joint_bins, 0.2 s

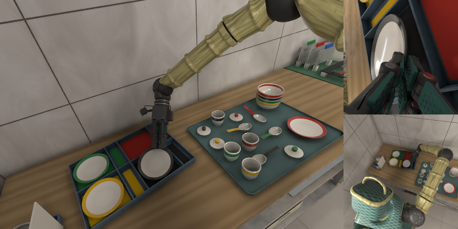R joints 108 21 36 79 -3 -69 145, 754 -52 56, -51 55 -66, 46 -48 -75, 5. Torso joints 673. Base. Camera 299 162 559, 68 -43 -59, -60 -79 -11

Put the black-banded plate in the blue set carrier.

131 126 125 132 124 136 129 0 128 128 128 128
